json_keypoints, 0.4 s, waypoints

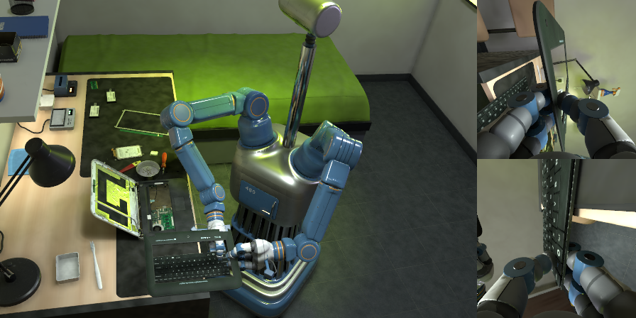R 549 67 9, 66 65 -37, -27 -26 -93, 0, tips 0 -10 114, 15 9 119, -15 9 119. L 632 170 172, 68 -73 -11, 7 -8 99, 0, tips 0 11 115, 15 -10 119, -16 -8 119. Camera 1386 570 1324, -65 -37 -67, -56 82 9
{"right": {"points": [469.5, -11.3, 54.0, 551.8, 69.1, 18.7, 546.5, 63.9, 0.1], "thumb": [0.0, -10.2, 114.2], "index": [15.3, 8.6, 119.1], "middle": [-15.2, 8.5, 119.3]}, "left": {"points": [550.7, 257.6, 185.3, 632.5, 169.3, 182.4, 631.1, 170.8, 162.6], "thumb": [0.0, 10.7, 115.2], "index": [14.9, -10.2, 119.4], "middle": [-15.7, -7.5, 119.4]}}

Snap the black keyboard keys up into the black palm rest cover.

{"right": {"points": [469.4, -11.3, 54.2, 551.7, 69.1, 18.8, 546.4, 63.9, 0.2], "thumb": [0.0, 10.0, 96.2], "index": [15.3, -12.1, 104.3], "middle": [-15.2, -12.5, 104.3]}, "left": {"points": [550.5, 257.5, 185.3, 632.4, 169.2, 182.6, 630.9, 170.8, 162.7], "thumb": [-1.0, -7.3, 102.2], "index": [16.0, 8.1, 107.3], "middle": [-14.7, 14.9, 103.7]}}
